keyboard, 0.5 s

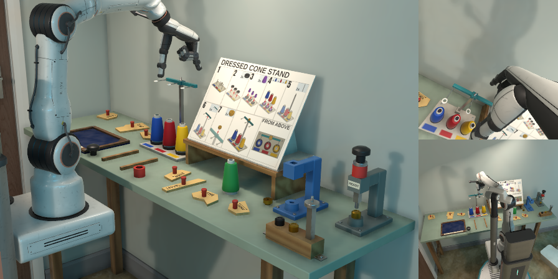R -102 384 2076, 2 100 4, 81 -4 58, 95, tips 21 -12 176, 21 147 177, 9 62 105, -14 57 94, -30 55 84. Base. Camera 1490, 0 30 96, 100 0 0

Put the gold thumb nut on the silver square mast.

> d37 r36 s68 i10 e11 j5 x36 thumb 0 18 0 index 0 -18 0
